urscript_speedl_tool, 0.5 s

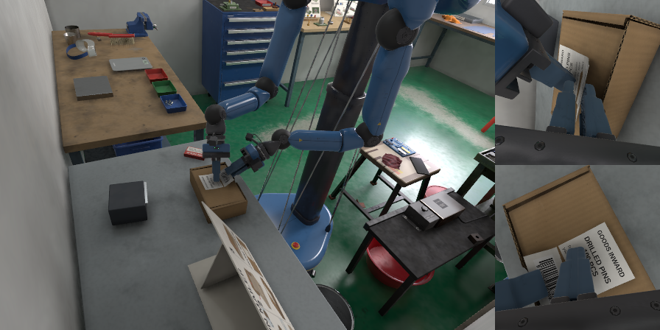R -31 738 795, 10 81 -58, -99 0 -16, 0. L 17 730 823, -79 50 -35, 46 87 20, 12. Base. Camera 1621, 7 64 77, 99 -11 0

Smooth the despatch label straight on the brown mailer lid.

speedl(in_tool([0.003, -0.001, -0.006, 0.00, 0.00, 0.00]), a=5) # right
rq_move(255) # right
speedl(in_tool([0.001, -0.012, -0.104, 0.00, 0.00, 0.00]), a=5) # left
rq_move(222) # left
set_base([0.000, 0.000, 0.000])
